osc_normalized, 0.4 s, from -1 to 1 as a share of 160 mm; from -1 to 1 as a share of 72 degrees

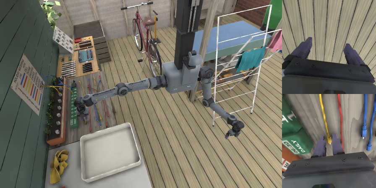R 201 -942 831, 14 -10 -99, -1 99 -10, 22. L 494 392 442, 0 0 -100, 0 100 0, 94. Base. Camera 1085 -519 1976, -67 7 -74, 20 98 -9

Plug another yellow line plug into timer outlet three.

[0.015, -0.008, -0.096, 0.001, -0.002, -0.003, 0.54, 0.000, 0.000, 0.000, 0.000, 0.000, 0.000, -1.00, 0.000, 0.000, 0.000]
